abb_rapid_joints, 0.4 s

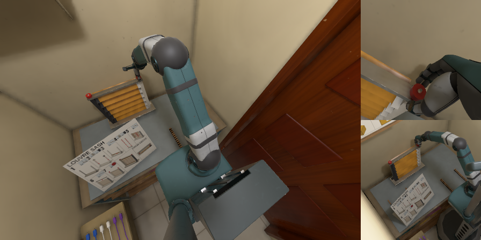R joints -4 34 88 19 13, 719 64 1142, 2 13 -99, 99 -11 1, 40, tips 15 20 124, 21 74 125, 4 75 125. Torso joints 759. Base. Camera -1 140 1695, 45 -25 -86, -49 -87 0
MoveAbsJ [-3.7,34.0,88.4,19.5,12.5], vmax, fine, tool0;
g_MoveTo 39.8;
Set_thumb [15.2,19.8,124.2];
Set_index [21.4,73.9,125.3];
Set_middle [4.4,75.4,125.2];
Set_torso [758.8];
Set_base [0.0,0.0,0.0];

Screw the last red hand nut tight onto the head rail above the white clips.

MoveAbsJ [-5.9,33.1,89.8,16.3,-27.8], vmax, fine, tool0;
g_MoveTo 38.3;
Set_thumb [15.4,22.4,124.2];
Set_index [21.2,71.4,125.3];
Set_middle [4.2,71.9,125.1];
